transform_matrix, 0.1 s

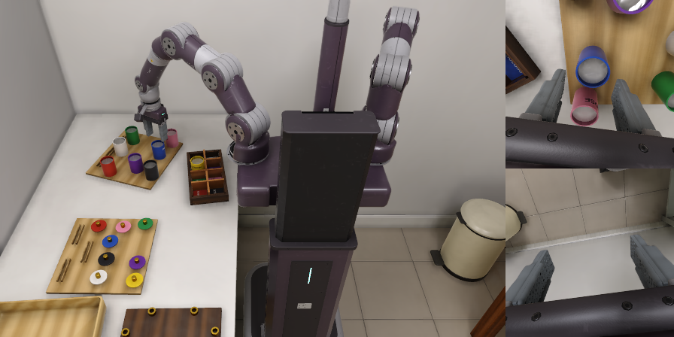R 310 -273 112, 0 0 -100, 0 100 0, 94. L 324 530 117, -1 -1 -100, 49 87 -1, 58. Base. Camera -930 191 1072, 74 -1 -67, -1 -100 1
right matrix: -1.000 0.000 -0.002 0.310 0.000 1.000 0.000 -0.273 0.002 0.000 -1.000 0.112; gripper: 0.094
left matrix: -0.870 0.492 -0.012 0.324 0.493 0.870 -0.010 0.530 0.005 -0.014 -1.000 0.117; gripper: 0.058
base: 0.000 0.000 0.000

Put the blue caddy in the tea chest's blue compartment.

right matrix: -1.000 0.000 -0.001 0.310 0.000 1.000 0.000 -0.274 0.001 0.000 -1.000 0.112
left matrix: -0.872 0.489 -0.008 0.327 0.489 0.872 -0.003 0.535 0.006 -0.007 -1.000 0.115
